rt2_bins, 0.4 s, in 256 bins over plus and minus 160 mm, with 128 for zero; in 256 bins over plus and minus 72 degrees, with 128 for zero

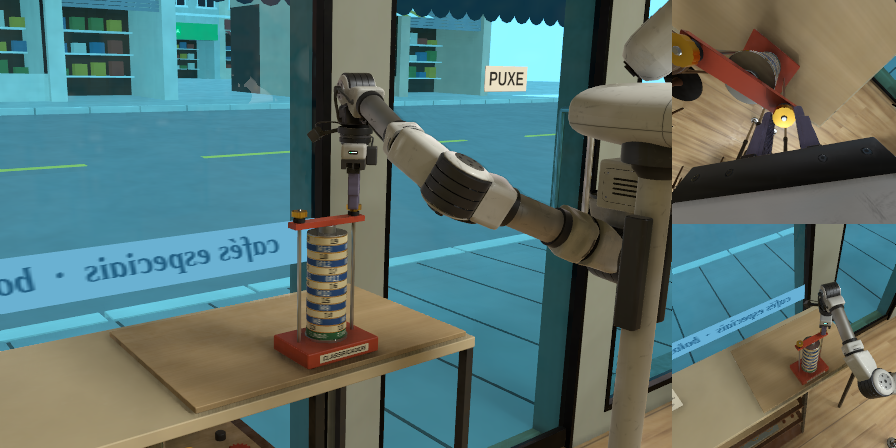R 681 267 321, 1 0 -100, 76 -65 0, 29. Base. Camera -448 1136 583, 79 -58 -21, -59 -81 1

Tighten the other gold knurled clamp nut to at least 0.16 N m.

0 128 127 128 128 128 118 202 128 128 128
